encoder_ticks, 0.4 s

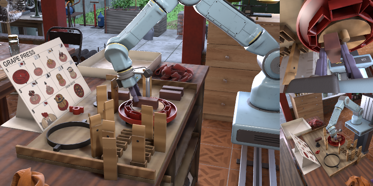R joints -11 48 8 88 -21 76 -4, 543 164 116, -37 0 -93, 0 -100 0, 27. Torso joints 583. Base. Camera 167 1302 621, 28 -88 -37, -95 -30 0
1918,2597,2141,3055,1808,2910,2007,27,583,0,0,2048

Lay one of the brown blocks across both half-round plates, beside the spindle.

1923,2604,2143,3058,1817,2898,2010,0,583,0,0,2048
